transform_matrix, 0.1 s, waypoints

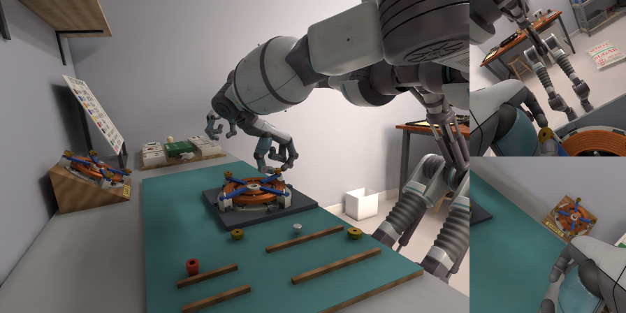R 641 -386 122, 0 1 -100, 99 16 0, 17, tips 24 32 133, 26 85 135, 9 55 92. L 582 -39 66, 0 2 -100, 100 8 1, 14, tips 29 -34 133, 26 -80 135, 9 -56 78. Base. Camera 923 626 313, -30 -92 -25, -94 33 -9
right matrix: -0.160 0.987 -0.001 0.641 0.987 0.160 0.008 -0.386 0.008 0.000 -1.000 0.122; gripper: 0.017; thumb: 0.024 0.032 0.133; index: 0.026 0.085 0.135; middle: 0.009 0.055 0.092
left matrix: -0.078 0.997 0.005 0.582 0.997 0.078 0.016 -0.039 0.015 0.006 -1.000 0.066; gripper: 0.014; thumb: 0.029 -0.034 0.133; index: 0.026 -0.080 0.135; middle: 0.009 -0.056 0.078
base: 0.000 0.000 0.000

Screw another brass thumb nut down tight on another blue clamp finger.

right matrix: -0.155 0.988 0.000 0.641 0.988 0.155 0.006 -0.386 0.006 0.001 -1.000 0.122; gripper: 0.018; thumb: 0.023 0.031 0.133; index: 0.025 0.084 0.135
left matrix: -0.279 0.960 -0.004 0.581 0.960 0.279 -0.002 -0.039 -0.001 -0.004 -1.000 0.067; index: 0.026 -0.081 0.135
